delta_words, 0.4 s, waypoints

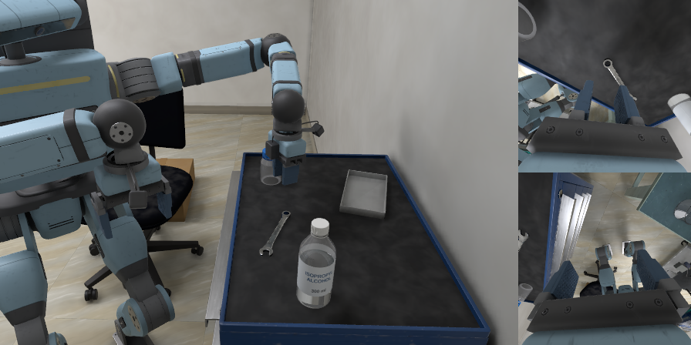R -212 399 566, 0 100 0, -82 0 -57, 94. L 66 466 844, 0 100 0, 44 0 -90, 36. Camera 742, 0 48 88, 100 0 0

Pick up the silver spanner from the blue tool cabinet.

R right 0 L left 10 down 36 near 32 ccw 25
